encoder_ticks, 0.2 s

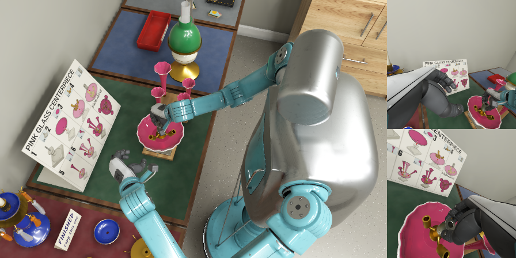R joints 26 15 -37 109 -11 -109 75, 463 -190 151, 3 2 -100, 70 -71 0, 21, tips 15 26 124, 24 63 126, 6 63 126. L joints 56 41 -48 104 81 -53 46, 496 60 346, -23 -73 -65, -96 29 0, 40, tips 15 -19 125, 24 -74 126, 6 -75 125. Torso joints 407. Base. Camera 307 537 1308, 2 -53 -85, -100 -9 4
2348,2221,1632,3286,1918,804,2896,21,15,26,124,24,63,126,6,63,126,2690,2515,1503,3229,2971,1443,2574,40,15,-19,125,24,-74,126,6,-75,125,407,0,0,2048

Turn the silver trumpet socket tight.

2362,2170,1638,3242,1860,742,2965,7,16,36,122,23,57,124,6,55,123,2690,2516,1503,3231,2972,1444,2575,40,15,-19,125,24,-75,126,6,-75,125,407,0,0,2048
